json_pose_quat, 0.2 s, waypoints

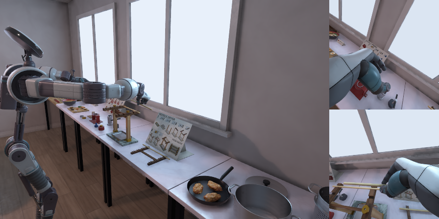R 764 -281 1172, 0 66 -75, 99 -10 -9, 0, tips 22 46 153, 24 71 154, 9 56 78. L 616 431 1232, 58 -58 -58, -70 -71 0, 47, tips 21 -24 153, 30 -91 155, 6 -91 154. Base. Camera -161 -1717 1577, 62 74 -26, 77 -63 3
{"right": {"position": [0.764, -0.281, 1.172], "rotation": [0.266, -0.706, -0.614, -0.230], "gripper": 0.000, "thumb": [0.022, 0.046, 0.153], "index": [0.024, 0.071, 0.154], "middle": [0.009, 0.056, 0.078]}, "left": {"position": [0.616, 0.431, 1.232], "rotation": [0.176, 0.822, -0.337, 0.425], "gripper": 0.047, "thumb": [0.021, -0.024, 0.153], "index": [0.030, -0.091, 0.155], "middle": [0.006, -0.091, 0.154]}, "base": [0.000, 0.000, 0.000]}

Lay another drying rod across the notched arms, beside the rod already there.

{"right": {"position": [0.753, -0.132, 1.165], "rotation": [0.264, -0.704, -0.619, -0.228], "thumb": [0.025, 0.052, 0.151], "index": [0.025, 0.064, 0.152]}, "left": {"position": [0.616, 0.431, 1.231], "rotation": [0.172, 0.823, -0.337, 0.424], "gripper": 0.046, "thumb": [0.021, -0.025, 0.153], "index": [0.031, -0.091, 0.155]}}
